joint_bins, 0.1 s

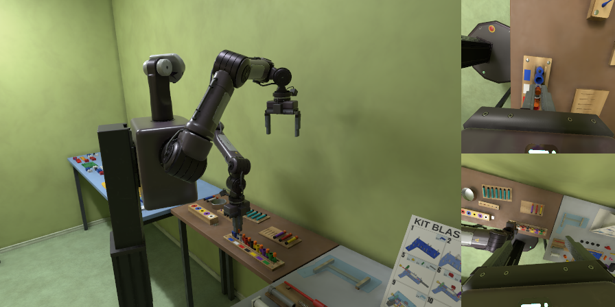R joints 148 -6 -131 70 -72 69 120, 503 0 487, 0 0 -100, 57 -82 0, 110. L joints 85 33 -115 116 -66 -16 98, 341 111 60, -1 0 -100, 95 30 -1, 12. Torso joints 730. Base. Camera -94 -1100 741, 32 91 -26, 94 -34 -5

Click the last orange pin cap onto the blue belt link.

128 128 128 128 128 128 128 255 128 128 128 128 129 128 127 0 128 128 128 128
